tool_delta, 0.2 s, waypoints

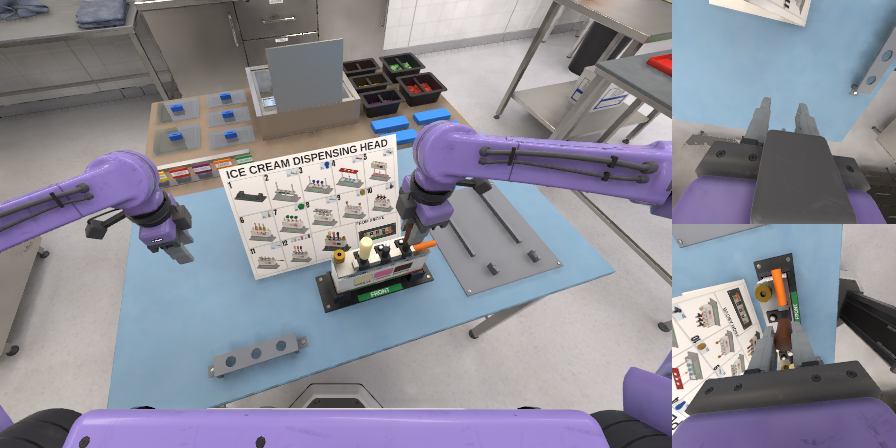R 154 475 314, 0 100 1, 29 1 -96, 24. L -320 517 299, 0 100 -1, 29 0 -96, 37. Base. Head 0 55. Camera 694, 0 82 57, 100 0 0

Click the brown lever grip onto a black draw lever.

R500501499500500500476 L500500500 B500500500 E500499
